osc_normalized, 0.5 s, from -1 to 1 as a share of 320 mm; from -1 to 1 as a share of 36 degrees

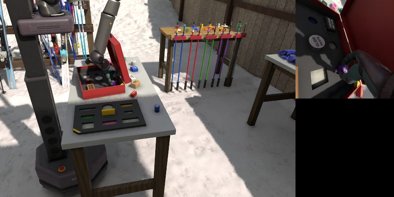R 340 -114 830, 12 -12 -99, 72 70 0, 22, tips 15 27 124, 24 64 125, 6 64 125, -10 43 55, -22 42 51. Base. Camera 66 -1332 1471, 33 78 -52, 93 -38 3

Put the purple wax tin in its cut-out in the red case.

[0.000, 0.001, -0.030, 0.009, 0.001, 0.001, 0.84, 0.004, -0.001, -0.003, 0.000, 0.000, 0.000, 0.000, 0.000, 0.000, 0.000, 0.000, 0.000, 0.000, 0.000, 0.000, 0.000, 0.000, 0.000]
